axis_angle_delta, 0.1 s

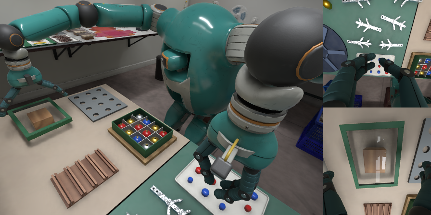R 648 -152 89, -2 0 -100, -97 -25 2, 126, tips 0 -99 129, 12 98 131, -12 98 131. L 403 441 208, 0 0 -100, 21 -98 0, 7, tips 0 13 146, 12 -12 147, -12 -12 146. Base. Camera 601 502 478, -52 -63 -58, -81 58 10

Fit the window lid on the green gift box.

right position: 0.3 -0.2 0.0; rotation: -0.27 -0.72 0.64 0.8; thumb: 0.0 0.0 -0.1; index: 0.0 0.1 -0.1; middle: 0.0 0.0 0.0
left position: 0.0 0.0 0.0; gripper: 0.7; thumb: 0.0 0.0 0.0; index: 0.0 0.0 0.0; middle: 0.0 0.0 0.0
base: 0.0 0.0 0.0
